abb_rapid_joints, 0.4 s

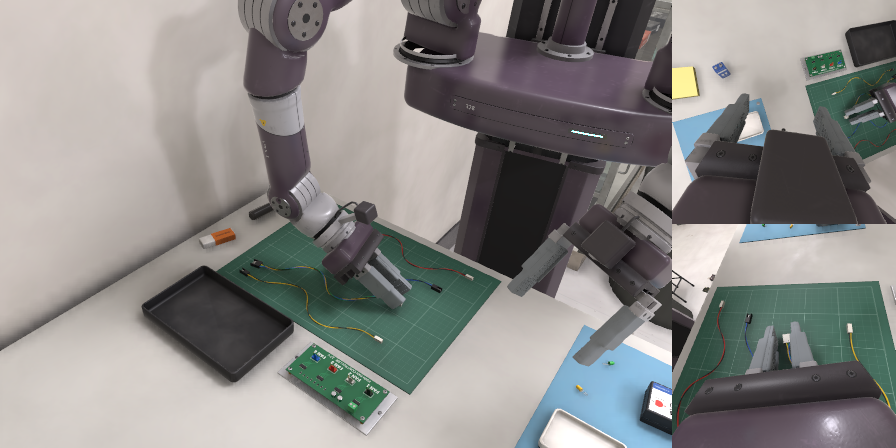R joints 23 64 36 90 -108 -51 169, 315 -121 821, -3 81 -58, 100 3 -1, 21. L joints -1 18 41 113 -50 -33 17, 437 91 984, 45 -42 -79, -61 -79 7, 94. Torso joints 795. Camera 924 55 1412, -73 -34 -59, -45 89 3
T_ROB_R: MoveAbsJ [23.5,64.4,35.6,89.6,-108.4,-50.7,169.3], vmax, fine, tool0;
T_ROB_R: g_MoveTo 21.0;
T_ROB_L: MoveAbsJ [-0.6,17.7,40.7,113.5,-50.4,-32.7,16.7], vmax, fine, tool0;
T_ROB_L: g_MoveTo 94.0;
Set_torso [795.1];

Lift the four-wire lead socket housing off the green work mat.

T_ROB_R: MoveAbsJ [23.5,64.3,35.5,89.6,-108.4,-50.7,169.4], vmax, fine, tool0;
T_ROB_R: g_MoveTo 6.8;
